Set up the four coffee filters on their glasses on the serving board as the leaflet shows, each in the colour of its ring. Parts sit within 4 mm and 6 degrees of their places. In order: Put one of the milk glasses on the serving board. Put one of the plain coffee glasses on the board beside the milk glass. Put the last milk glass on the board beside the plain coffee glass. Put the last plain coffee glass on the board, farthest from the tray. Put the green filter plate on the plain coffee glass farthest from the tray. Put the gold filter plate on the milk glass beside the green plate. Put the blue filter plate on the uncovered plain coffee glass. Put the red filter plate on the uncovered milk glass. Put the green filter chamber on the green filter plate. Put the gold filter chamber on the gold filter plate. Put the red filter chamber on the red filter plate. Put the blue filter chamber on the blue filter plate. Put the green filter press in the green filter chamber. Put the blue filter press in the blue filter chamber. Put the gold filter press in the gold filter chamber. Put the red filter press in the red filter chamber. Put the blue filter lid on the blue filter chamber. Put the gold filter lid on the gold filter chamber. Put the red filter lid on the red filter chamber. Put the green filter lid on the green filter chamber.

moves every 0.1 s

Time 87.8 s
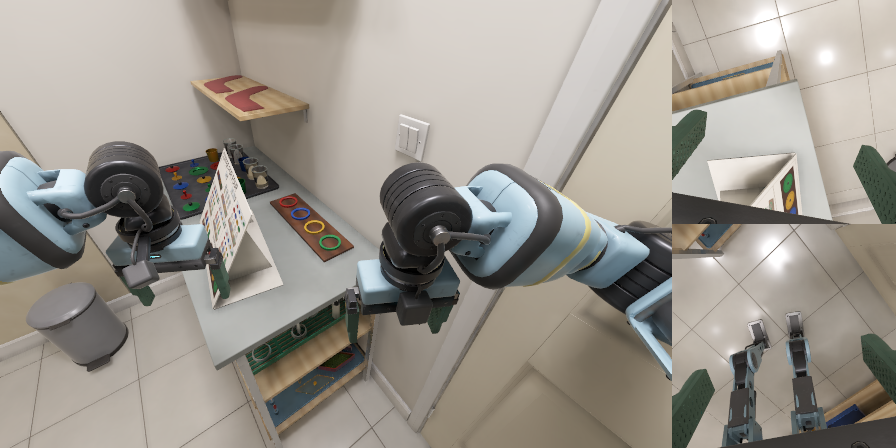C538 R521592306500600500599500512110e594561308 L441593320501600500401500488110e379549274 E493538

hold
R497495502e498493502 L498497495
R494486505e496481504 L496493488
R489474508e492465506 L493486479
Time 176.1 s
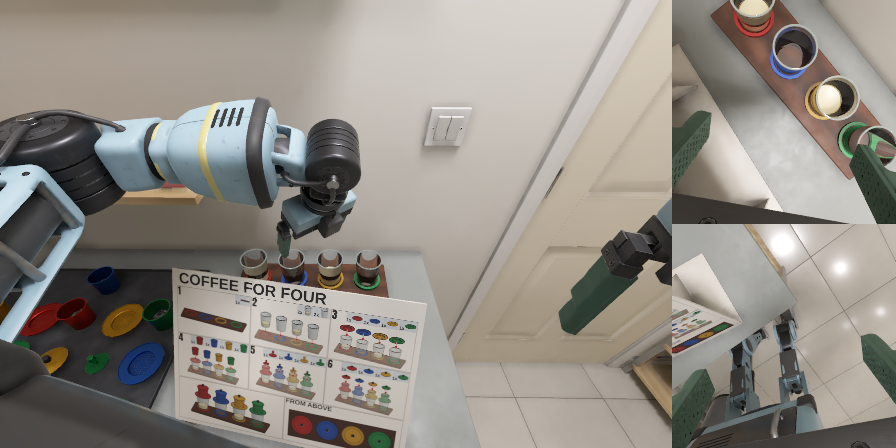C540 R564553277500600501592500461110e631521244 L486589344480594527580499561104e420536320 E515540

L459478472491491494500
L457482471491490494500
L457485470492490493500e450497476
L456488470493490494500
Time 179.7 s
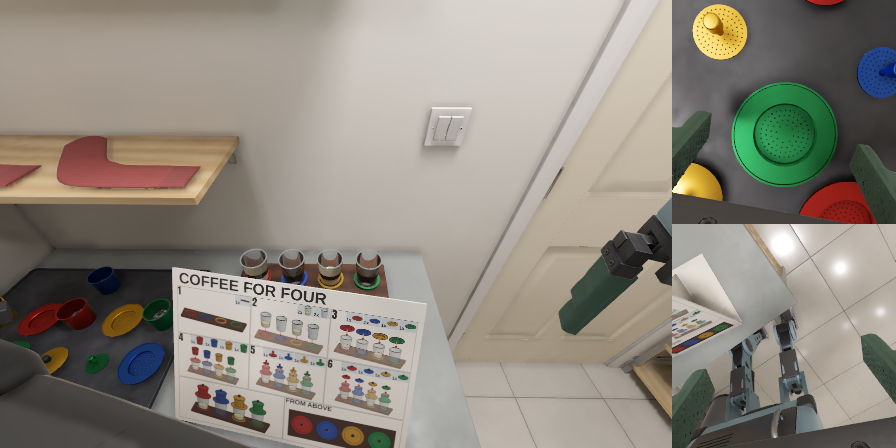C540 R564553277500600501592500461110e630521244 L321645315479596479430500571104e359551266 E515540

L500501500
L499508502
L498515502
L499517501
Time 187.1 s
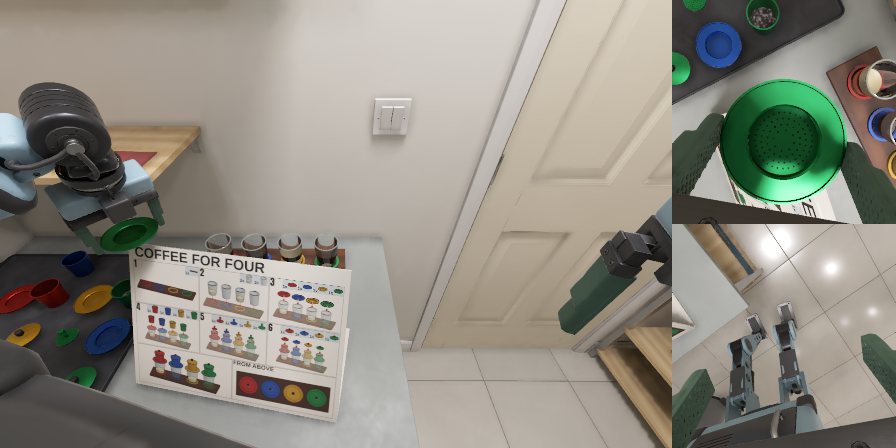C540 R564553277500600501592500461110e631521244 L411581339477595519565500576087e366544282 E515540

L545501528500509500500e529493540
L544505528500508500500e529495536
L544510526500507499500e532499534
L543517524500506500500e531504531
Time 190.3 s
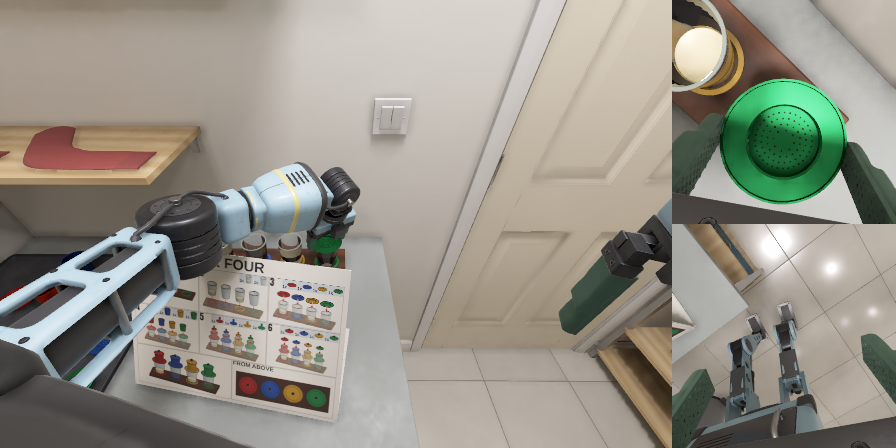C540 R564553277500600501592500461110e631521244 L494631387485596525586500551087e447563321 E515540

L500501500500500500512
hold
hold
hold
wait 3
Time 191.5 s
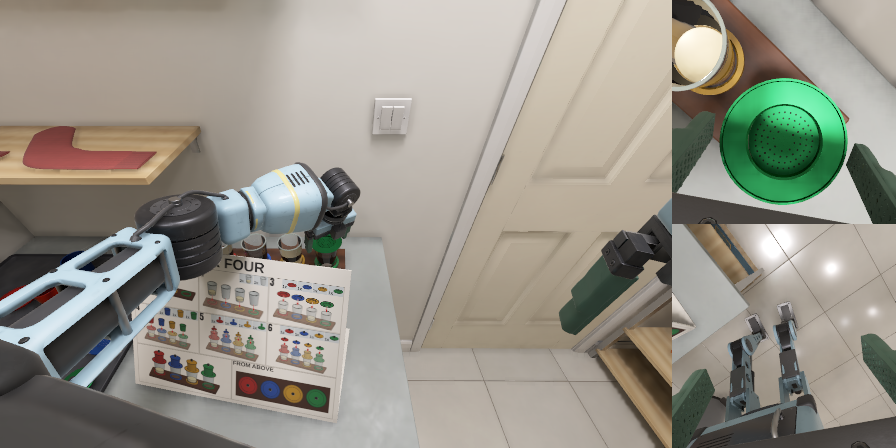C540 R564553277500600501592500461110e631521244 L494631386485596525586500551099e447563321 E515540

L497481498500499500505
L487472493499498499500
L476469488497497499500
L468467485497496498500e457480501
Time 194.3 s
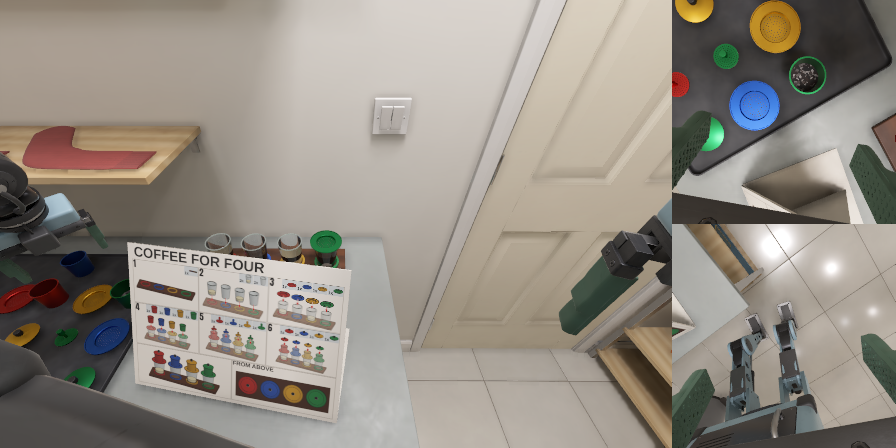C540 R564553277500600501592500461110e631521244 L375596337478596520567500574104e356547255 E515540

L468540504
L470541507500500499500
L471541510
L472541513499501500500
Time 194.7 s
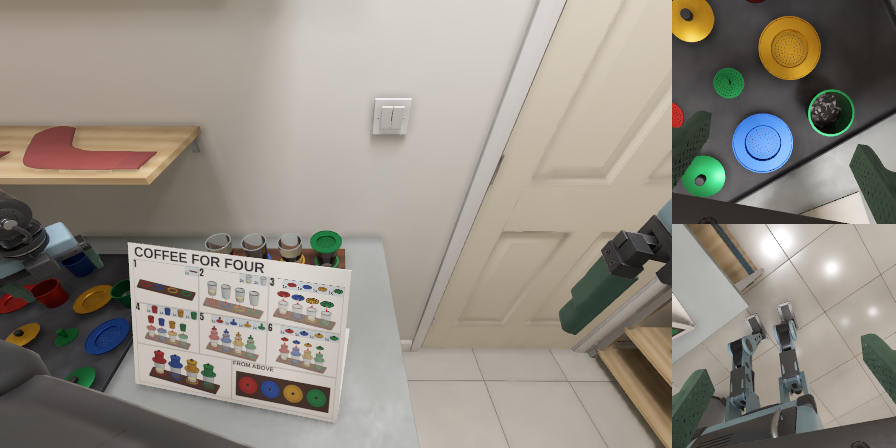C540 R564553277500600501592500461110e631521244 L363613339479596519567500574104e356547254 E515540

L473541516
L475541519500502500500
L477541521501502500500
L478540523501502501500
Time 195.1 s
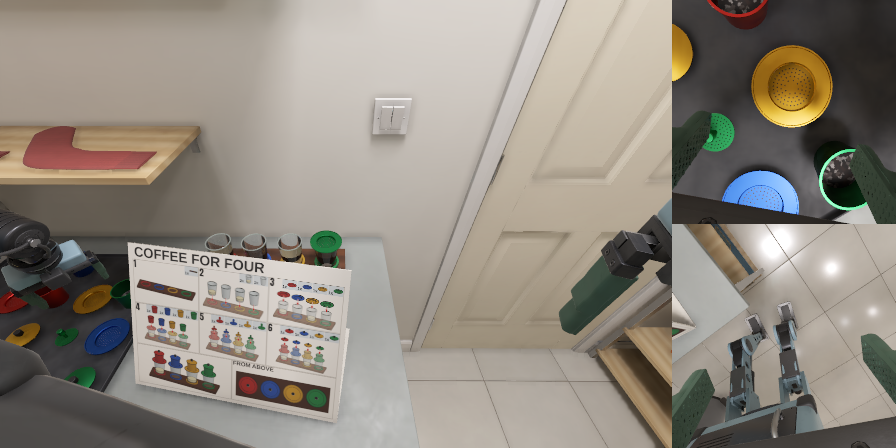C540 R564553277500600501592500461110e631521244 L351631347480596519568500573104e359549265 E515540

L481537523501502501500
L486529518501502500500
L491520511501501500500
L496511506
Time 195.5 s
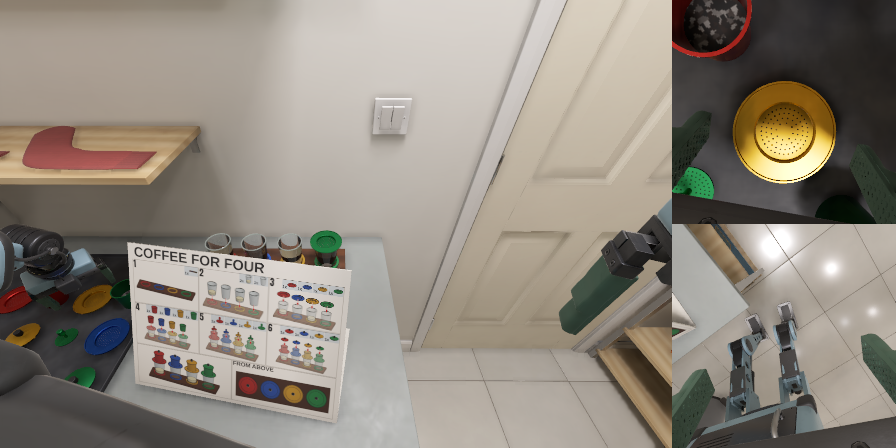C540 R564553277500600501592500461110e631521244 L343645354479596520570500571104e363554276 E515540

hold
hold
hold
L502508501
L503516501
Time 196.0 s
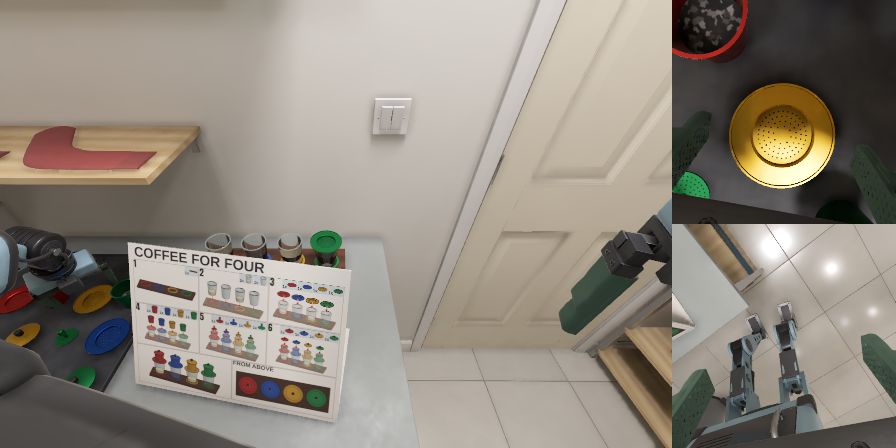C540 R564553277500600501592500461110e630521244 L343646355479596520570500571104e364555278 E515540

L502518501e506504510
L500515500
hold
L500503499
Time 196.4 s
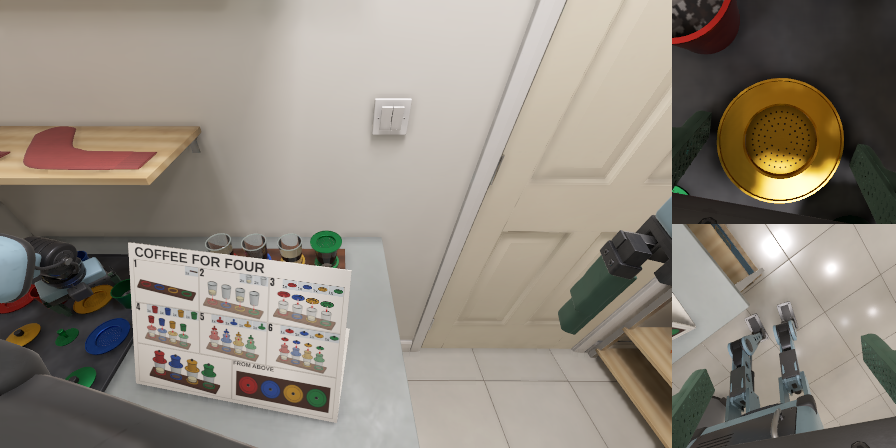C540 R564553277500600501592500461110e631521244 L344653355479596520570500571104e366557281 E515540

hold
L500500500500500500460
L500500500500500500460
L500500500500500500460
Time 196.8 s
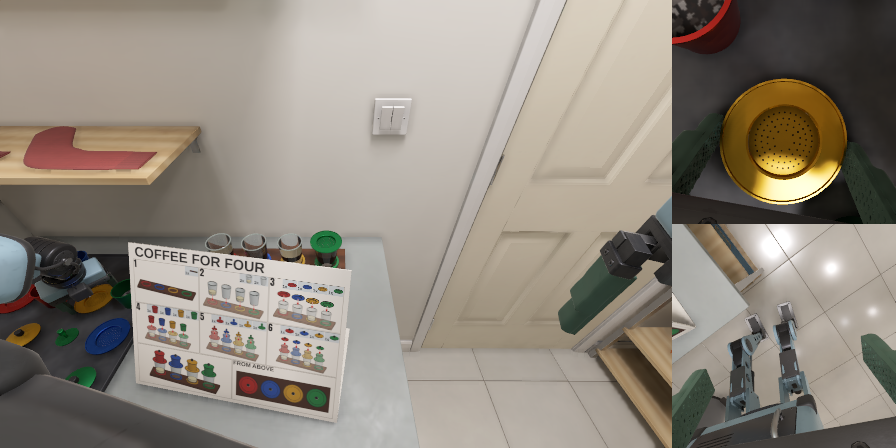C540 R564553277500600501592500461110e631521244 L344653355479596520570500571088e366557281 E515540

L500500500500500500460
L500500500500500500490
L500500500500500500490
L500500500500500500490
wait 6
L500491500
L501480498
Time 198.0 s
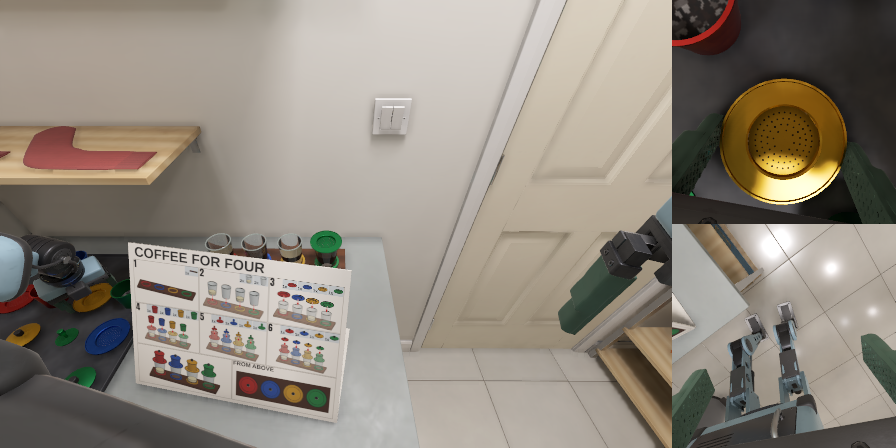C540 R564553277500600501592500461110e631521244 L344650355479596520570500571087e366556280 E515540

L506469493
L512462487
L516459481500501500500
L519459478
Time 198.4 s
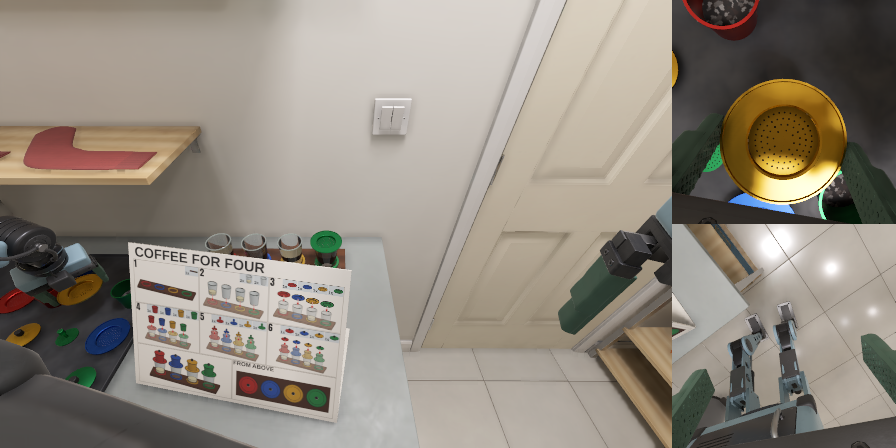C540 R564553277500600501592500461110e631521244 L350633349479596521571500571087e360550268 E515540

L522459477
L524460478
L526460481
L528459484499501499500e496500481
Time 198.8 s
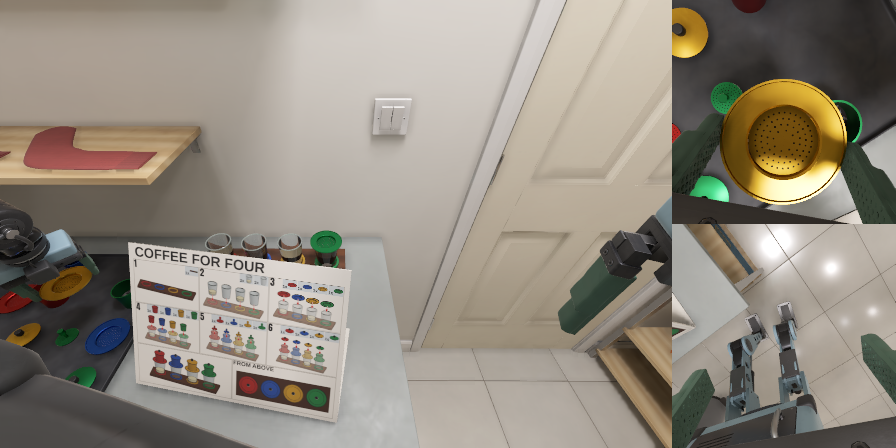C540 R564553277500600501592500461110e631521244 L359617341479595521571500571087e356547255 E515540

L529459487499502499500
L530460491499502500500
L532460495499503500500
L534460499499504500500
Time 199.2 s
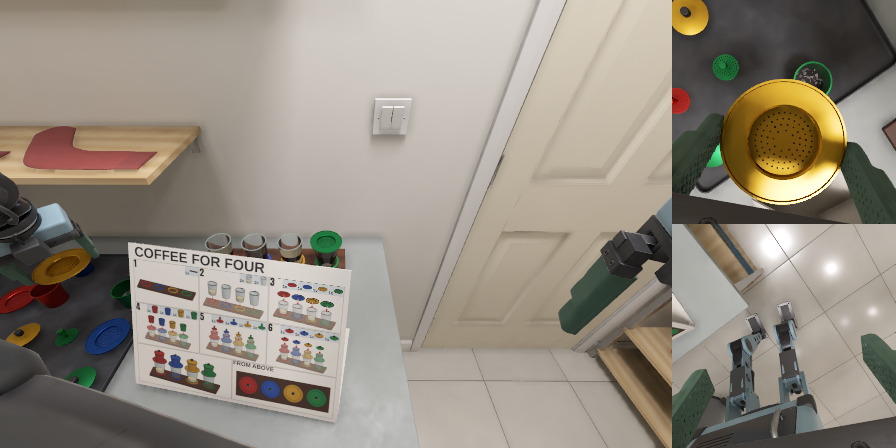C540 R564553277500600501592500461110e631521244 L374596336480596522574500567087e356547252 E515540

L537463503499505499500
L539466505500506499500
L543472506500507500500
L547479507500507500500
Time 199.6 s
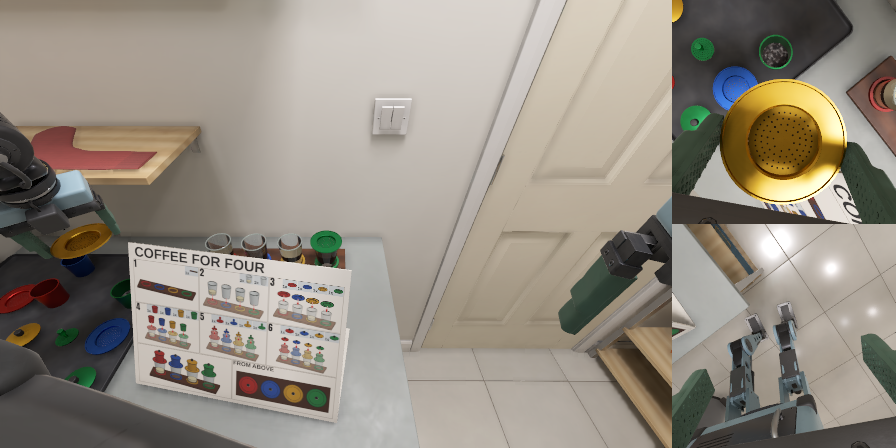C540 R564553277500600501592500461110e631521244 L392583338482596524580500560087e358545261 E515540

L549487510500507500500
L550493513499507500500
L549498518499505500500
L547502523500504499500e523493541
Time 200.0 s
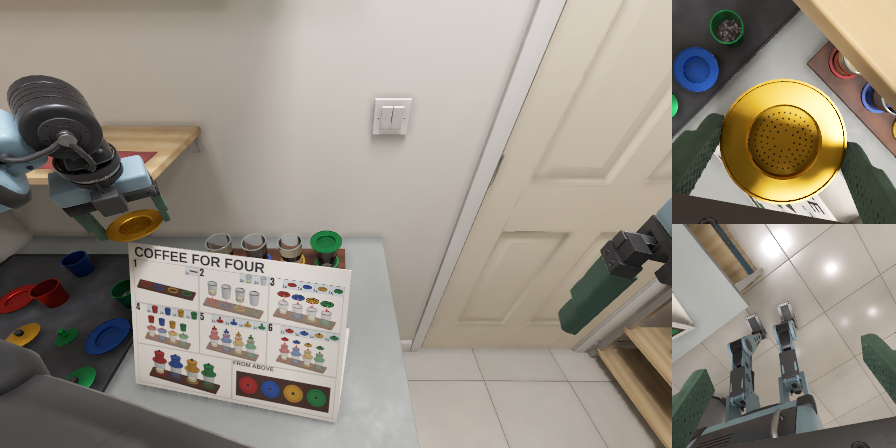C540 R564553277500600501592500461110e631521244 L414580345484596524585501553087e365544279 E515540

L544509525501503499500
L542513526501502500500
L540521526
L537524526
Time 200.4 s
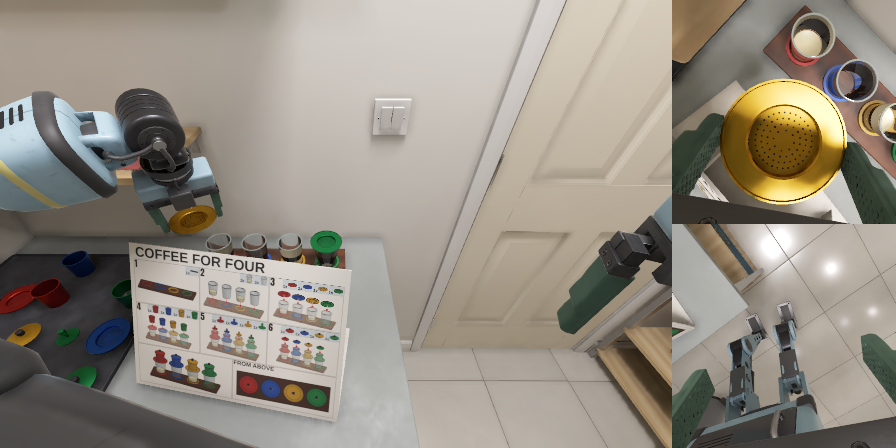C540 R564553277500600501592500461110e631521244 L432587357485596524586501551087e377544296 E515540

L535529524
L534531523
L533533522
L532535521
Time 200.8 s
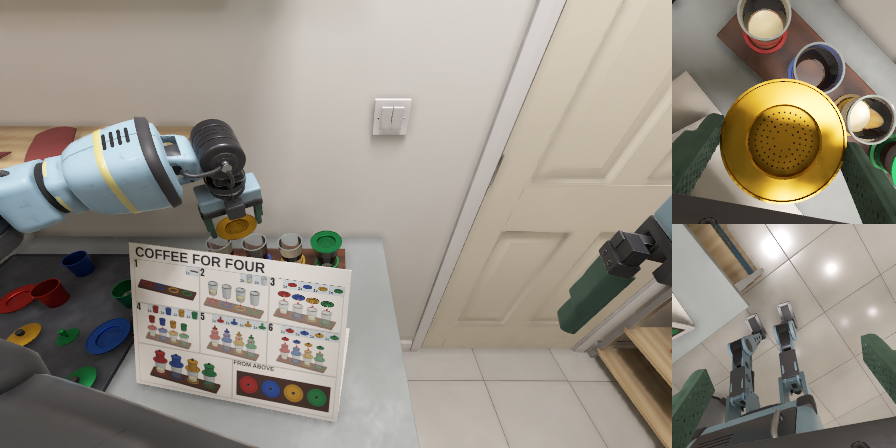C540 R564553277500600501592500461110e631521245 L446600366485596525586500551087e390549308 E515540

L531538519e530512519
L529538518
L528537518
L527535516
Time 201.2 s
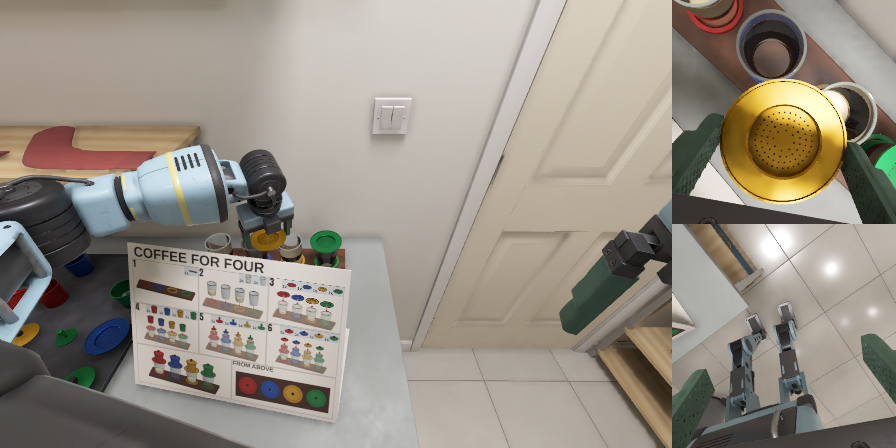C540 R564553277500600501592500461110e630521244 L461618374485596524586500551087e404555315 E515540

L521529512
L514519508
L507510504
hold
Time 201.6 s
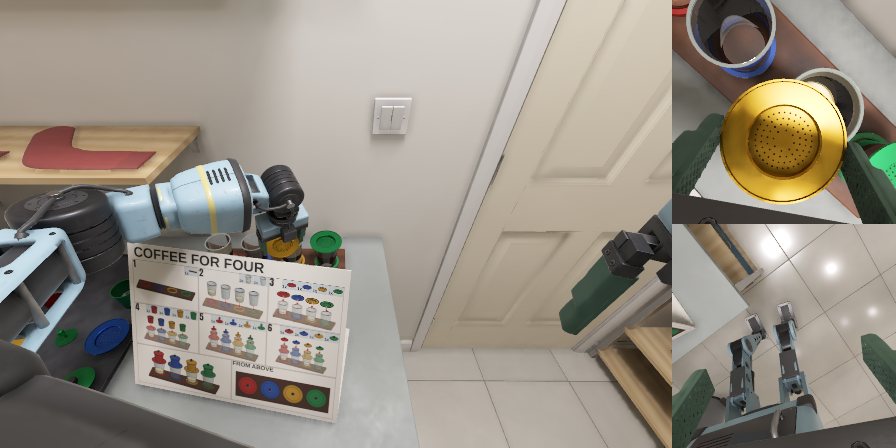C540 R564553277500600501592500461110e630521244 L466625377485596525586500551087e413559318 E515540

hold
hold
L502501510
L505502519
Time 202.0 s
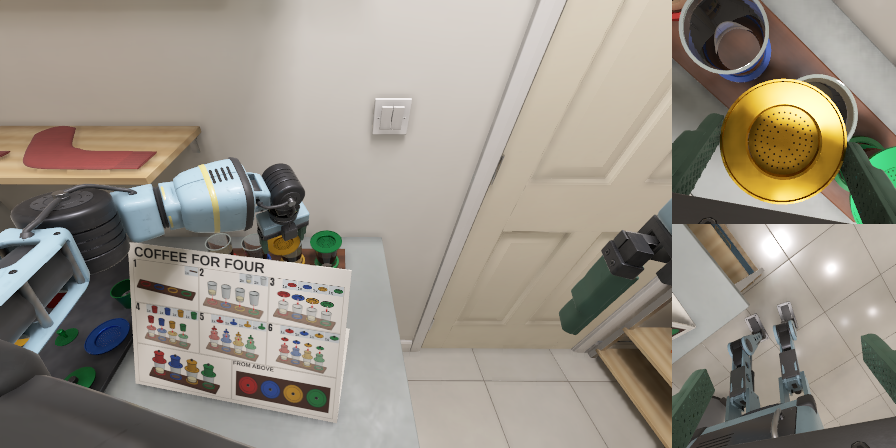C540 R564553277500600501592500461110e631521244 L467625379485596525586500551087e414560318 E515540

L507503521
L506505518
L503508510
L501510503
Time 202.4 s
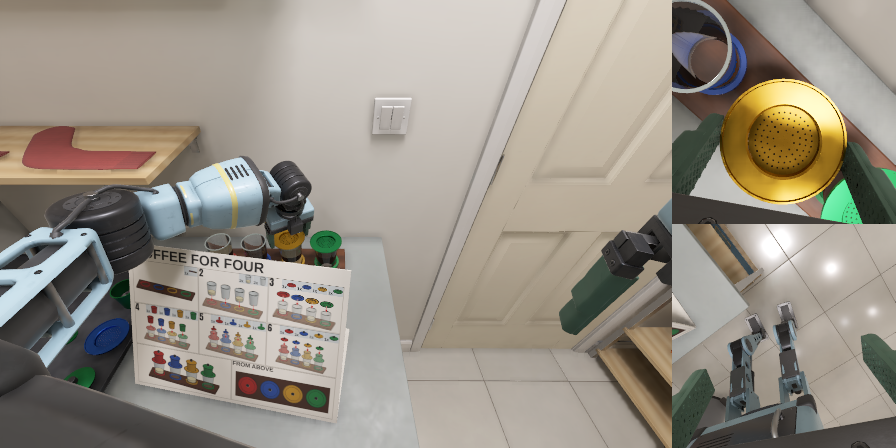C540 R564553277500600501592500461110e630521244 L469628386485596525586500551087e421561320 E515540

L500510501
L500508500
L500505500
hold
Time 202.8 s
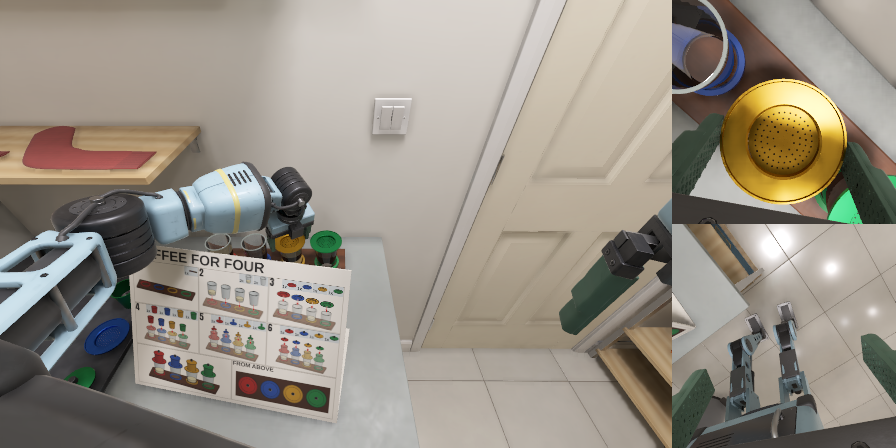C540 R564553277500600501592500461110e630521244 L469631387485596525586500551087e422563320 E515540

hold
L500501500500500500512
hold
hold
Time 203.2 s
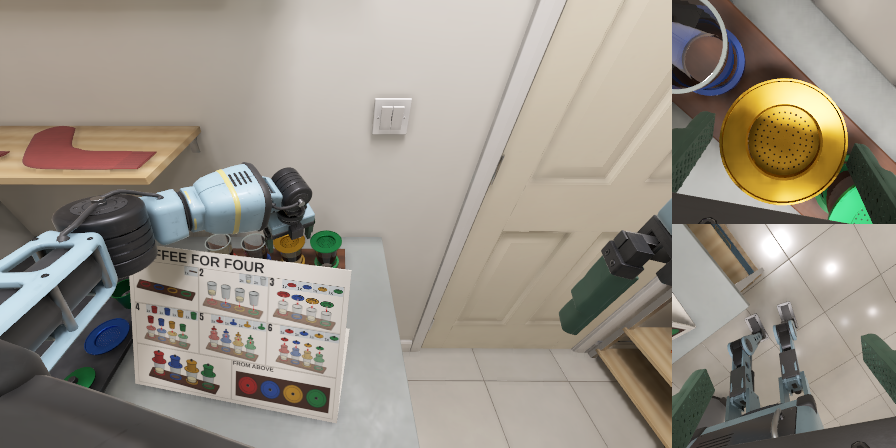C540 R564553277500600501592500461110e631521244 L469632386485596525586500551099e422563320 E515540

L500499500
hold
hold
hold
L500491500
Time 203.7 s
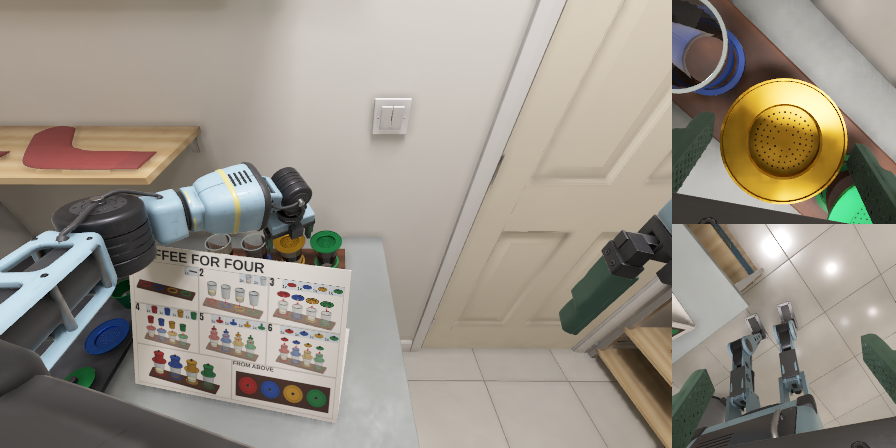C540 R564553277500600501592500461110e631521244 L469631386485596525586500551099e422563320 E515540

L499479499500500500505
L494467495500499500500
L488461490499498500500
L480459484499498499500
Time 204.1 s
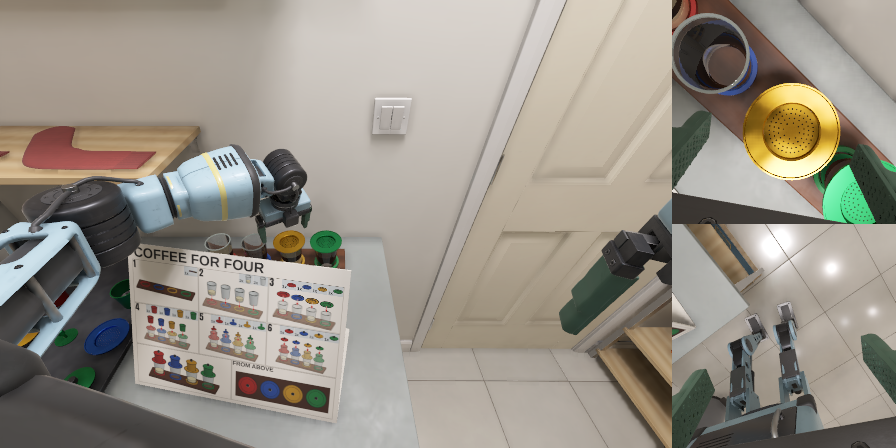C540 R564553277500600501592500461110e630521244 L467621385485596525586500552104e417557319 E515540

L474462478499498499500
L470465474498498499500e462481487
L468467473498498500500
L467468472499498500500
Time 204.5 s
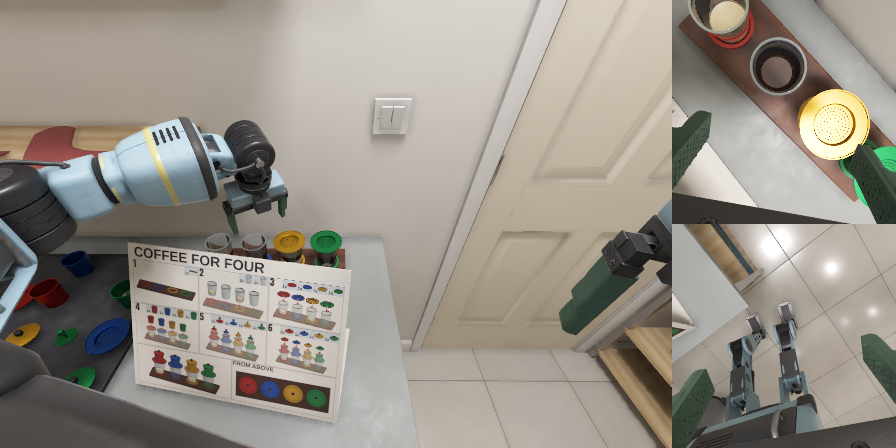C540 R564553277500600501592500461110e631521244 L454602374485596523584500554104e400549314 E515540

L467470472
L465471472500498500500
L464472472500498501500
L463475471500499501500
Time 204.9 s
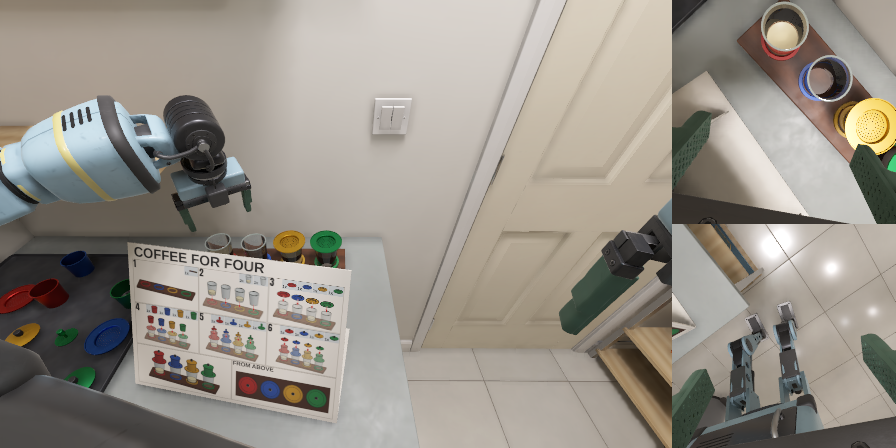C540 R564553277500600501592500461110e631521244 L438589361485596524583499556104e384544303 E515540

L462478470501499502500
L460483470502498502500
L457489469502497502500
L455494470503497503500
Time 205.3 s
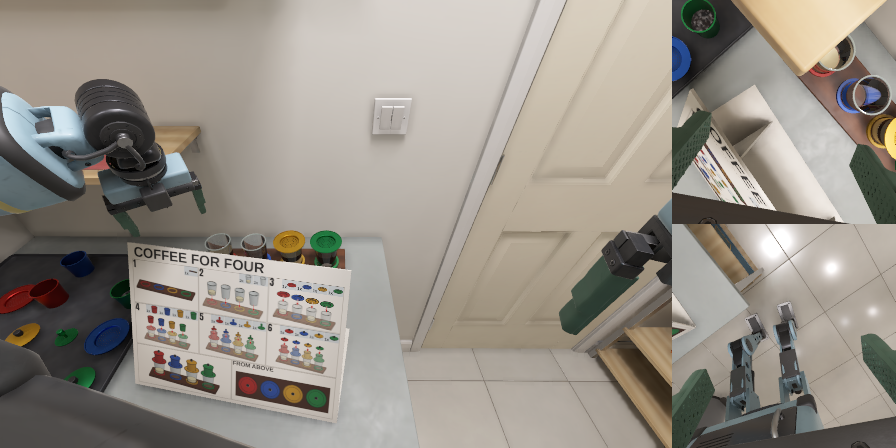C540 R564553277500600501592500461110e630521244 L423581350482595526582500558104e370543287 E515540

L453497474504496503500
L451502482503494503500
L450508489502493503500
L450516494501492502500
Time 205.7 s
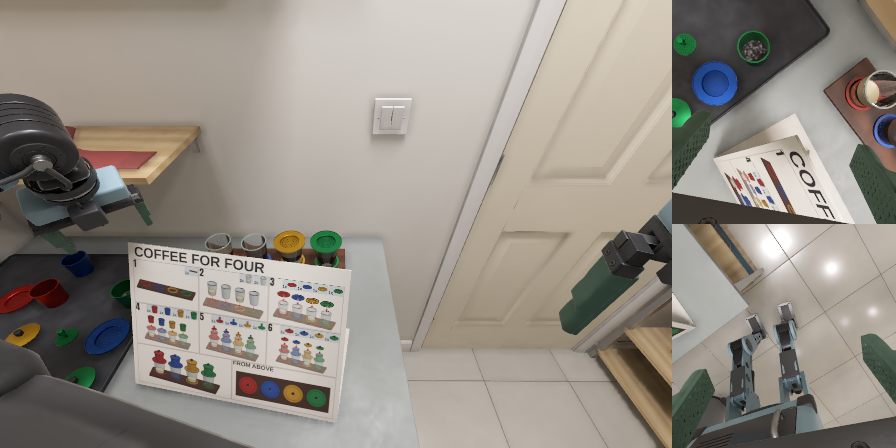C540 R564553277500600501592500461110e631521244 L402581340476593529577500564104e360545269 E515540

L452522497500491500500
L456529497500491500500
L461535496499492500500
L468541494498493499500e496504485
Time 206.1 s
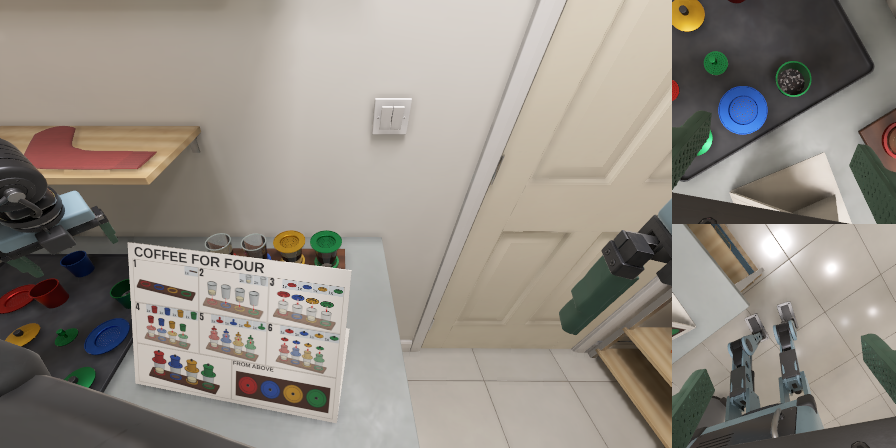C540 R564553277500600501592500461110e631521244 L379595338472593525567500574104e356546257 E515540

L475544492499493498500e497505487
L481547491499494497500
L486550490498495497500
L490552489498495498500
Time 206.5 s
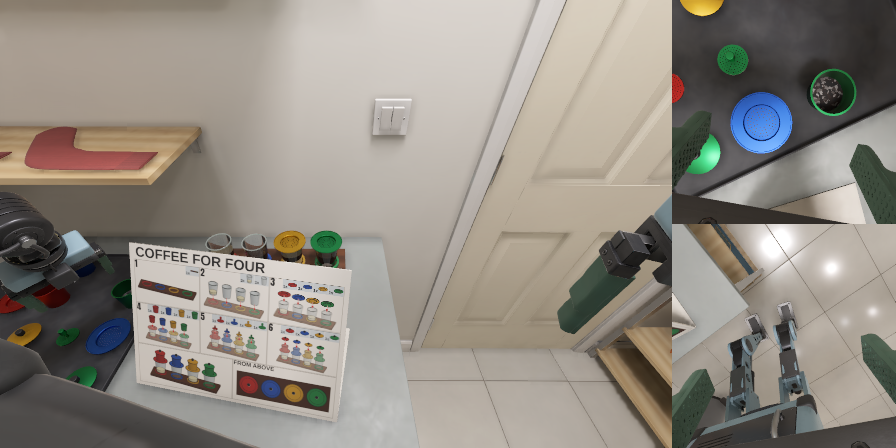C540 R564553277500600501592500461110e631521245 L370616334473594520560500580104e356547254 E515540

L493551491499495498500
L496550493499495498500
L499547495499494498500
L501537497499495499500
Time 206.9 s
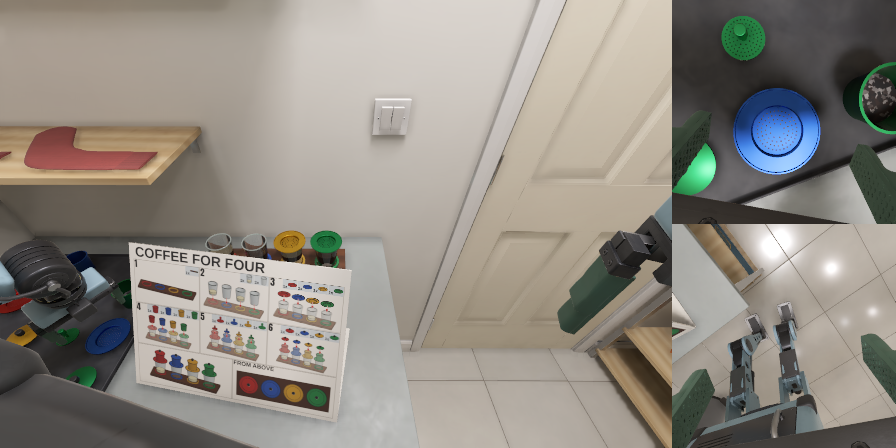C540 R564553277500600501592500461110e631521244 L368638331475595516553500585104e357549259 E515540

L501526499500496500500
L501513500
hold
hold
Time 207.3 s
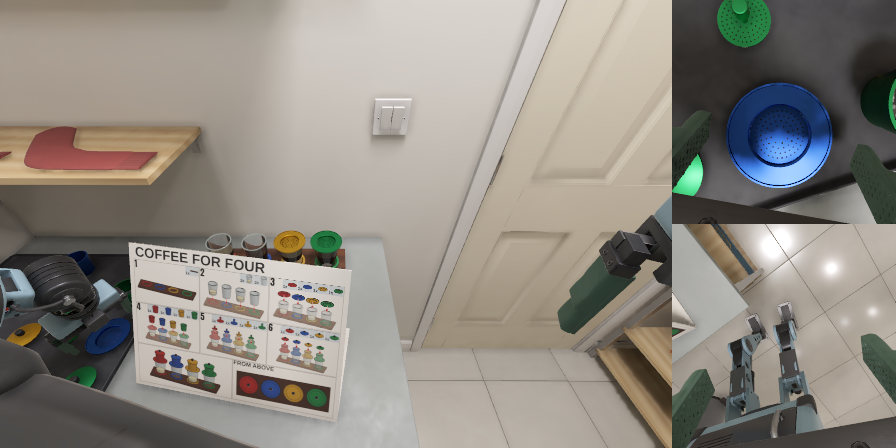C540 R564553277500600501592500461110e631521244 L369646330474596515549500587104e358550263 E515540

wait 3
L499499501
hold
L500500500
hold
hold
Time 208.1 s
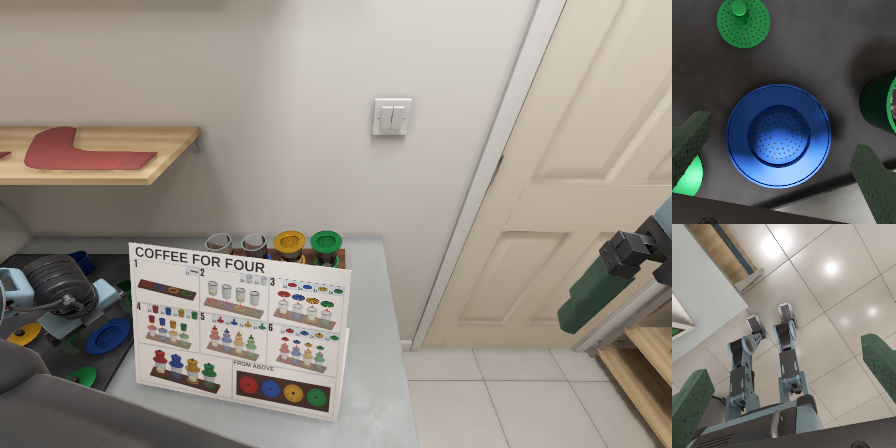C540 R564553277500600501592500461110e631521244 L369645331474595515549500587104e358550263 E515540

L501508499
L501516498
L500518499
L500515500
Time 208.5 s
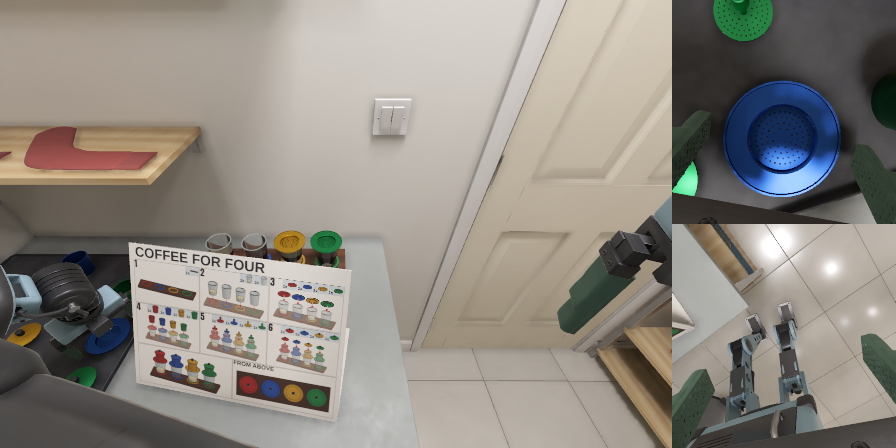C540 R564553277500600501592500461110e631521244 L369651330474596515550500587104e359551265 E515540

L500508500
L501502500
hold
L500500500500500500460
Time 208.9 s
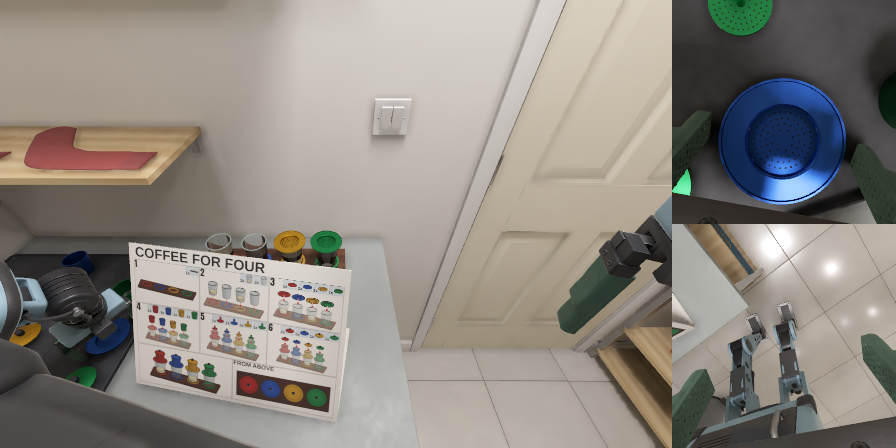C540 R564553277500600501592500461110e631521244 L369653330474596515549500587104e359552267 E515540

L500500500500500500460
L500500500500500500460
L500500500500500500460
L500500500500500500490
L500500500500500500490
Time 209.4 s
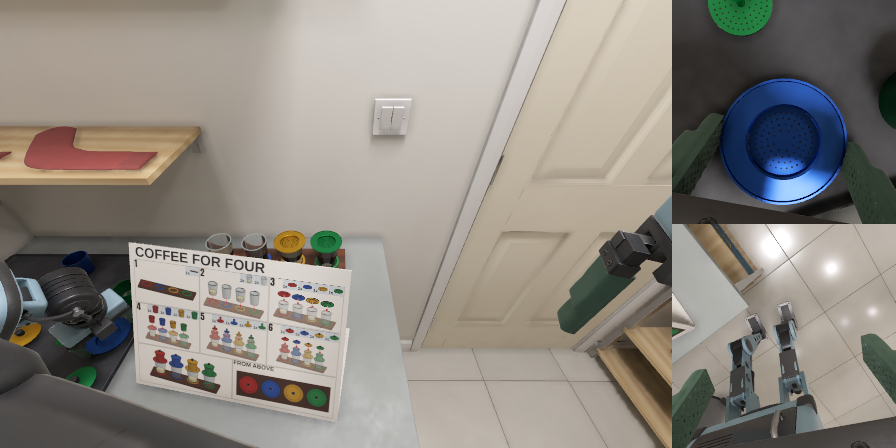C540 R564553277500600501592500461110e631521244 L369653330474596515549500587086e359552267 E515540

L500500500500500500490
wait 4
L500490500
L500478500
L501466499
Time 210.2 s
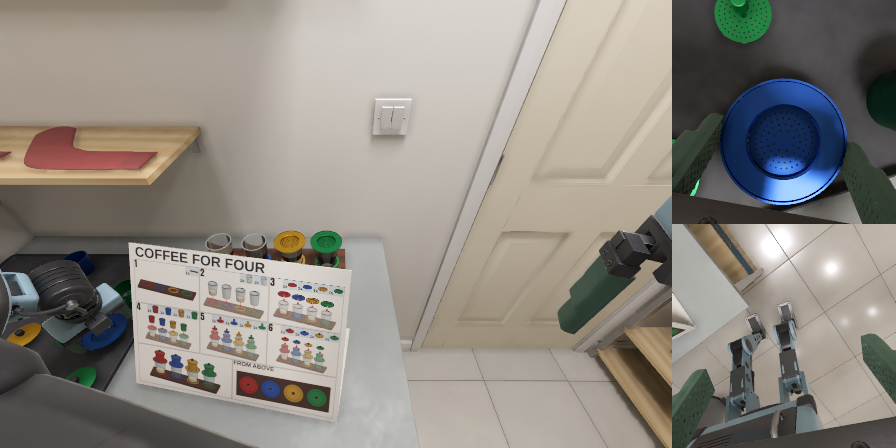C540 R564553277500600501592500461110e631521244 L369646330474595515549500587086e358550264 E515540

L502456499500501500500
L503449499e493496476
L505448498499501500500
L508447498499502499500
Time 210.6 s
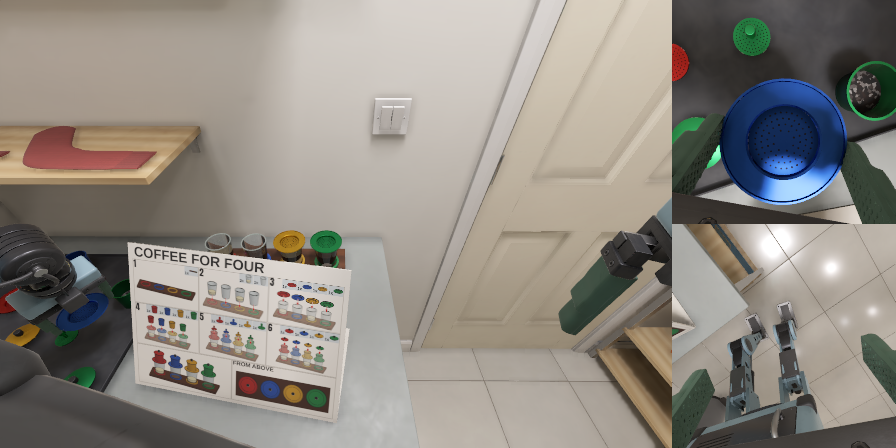C540 R564553277500600501592500461110e631521244 L371623329475595515551500586086e356547254 E515540

L510447499500502500500
L513449498500503500500
L517450498499503500500
L521451498499504500500
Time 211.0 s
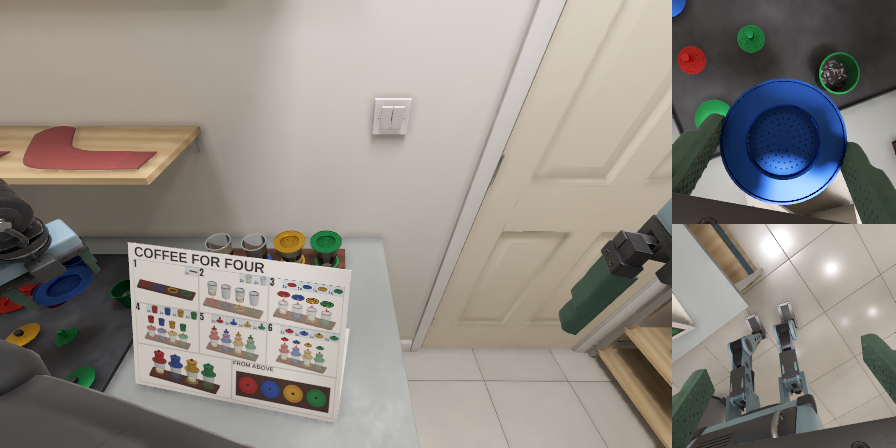C540 R564553277500600501592500461110e631521244 L376603329475596516555500584086e355546250 E515540

L526453499500505500500
L532459503500506500500
L539466507500506500500
L545476513500506500500
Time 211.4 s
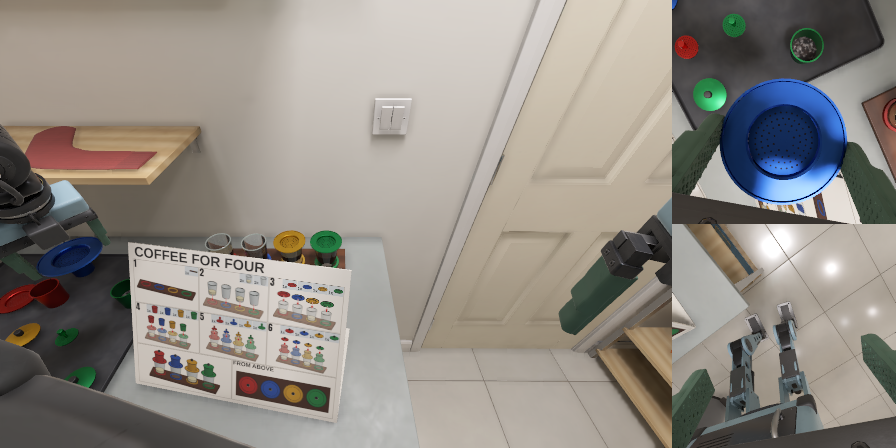C540 R564553277500600501592500461110e631521244 L393583330477595519563500578086e357545258 E515540

L548486519499506500500
L547494526
L544498531500500500500e524493550
L541501534501497500500
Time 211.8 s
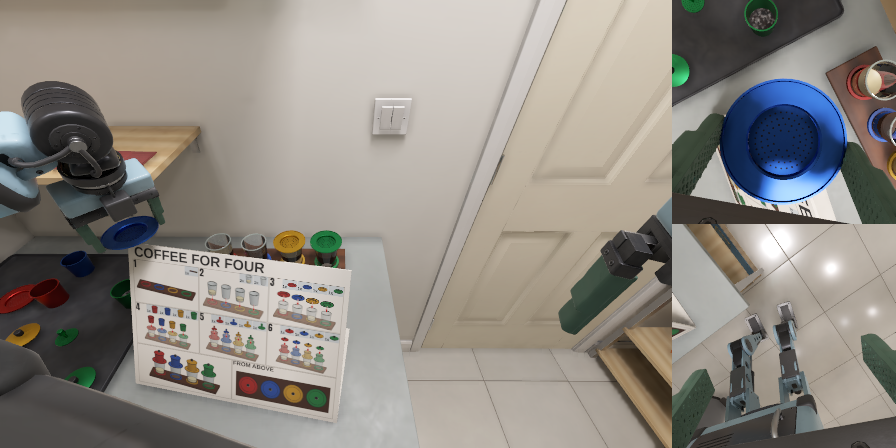C540 R564553277500600501592500461110e631521244 L411581340477596518565501576086e365544280 E515540

L539502536501495499500
L538509536500493499500
L537514536501490500500
L536521533501487500500
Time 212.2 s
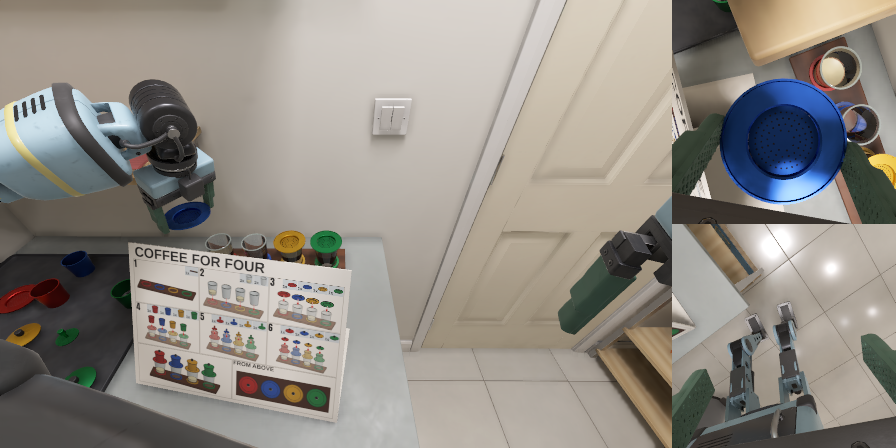C540 R564553277500600501592500461110e631521244 L430586358475596516554500584086e381543300 E515540

L535527529500485500500
L532533526501484500500
L529537523501483500500
L526541521501482500500
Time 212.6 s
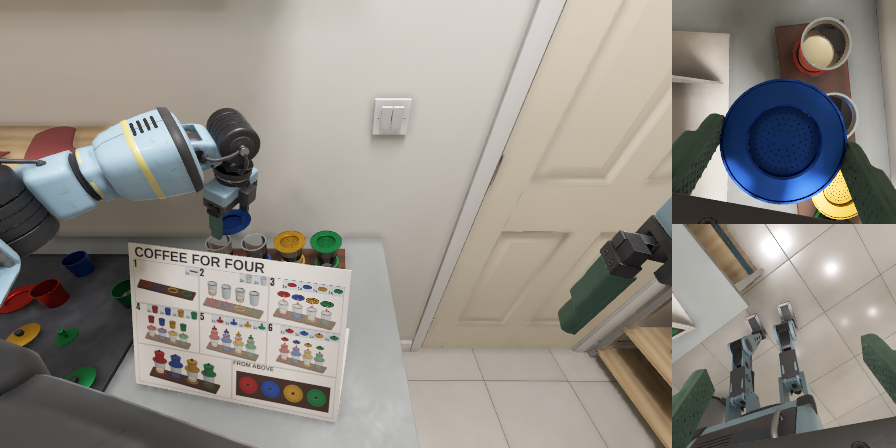C540 R564553277500600501592500461110e631521244 L444601369472596509531500595086e398548313 E515540

L522543520501482500500
L517546519500482500500e534518512
L512546517500483500500
L506537513501487500500
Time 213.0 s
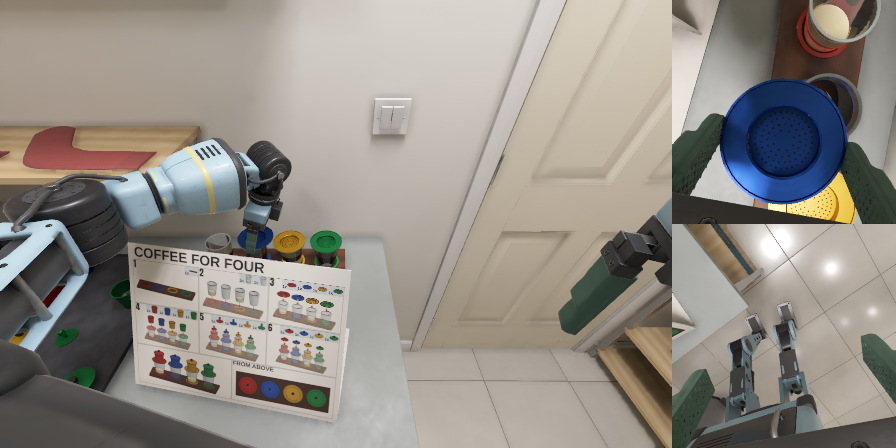C540 R564553277500600501592500461110e630521244 L450618376470595501508501600086e414557319 E515540

L502526508501491500500
L500514504
hold
hold
hold
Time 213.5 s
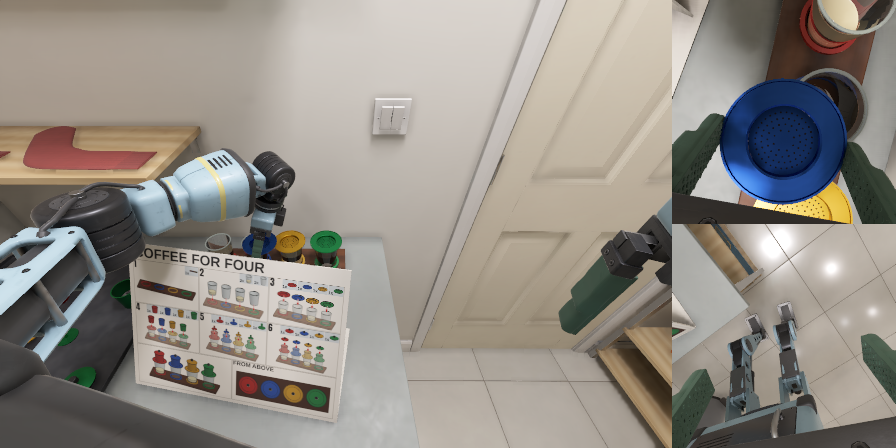C540 R564553277500600501592500461110e631521244 L451625378470595500500500600086e419560320 E515540

L499500500500499500500
L498500501
L492501509500500500500
L486502516500501500500
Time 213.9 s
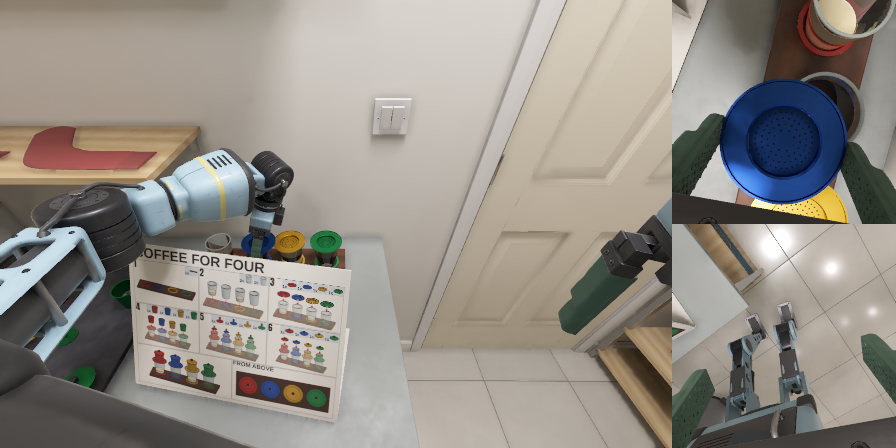C540 R564553277500600501592500461110e630521244 L449625380470595500499500600086e419560320 E515540

L485504518
L487506516
L492509509
L497511503
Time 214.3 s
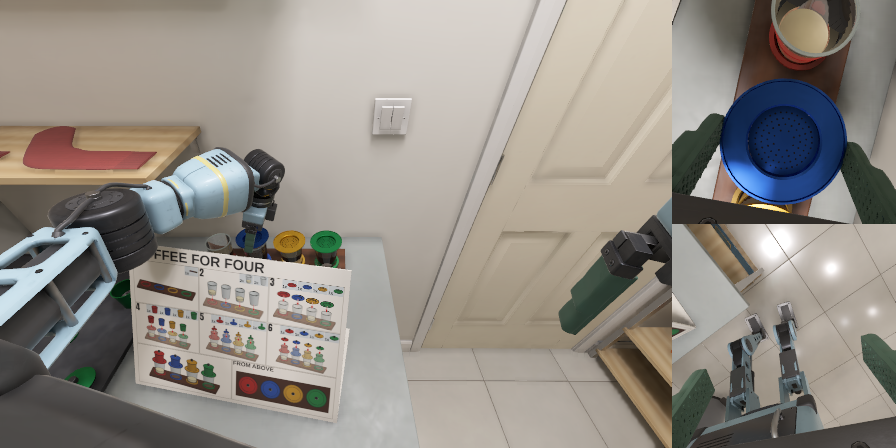C540 R564553277500600501592500461110e631521244 L444628386470595500500500600086e423561320 E515540

L499511501
L500509501
hold
hold
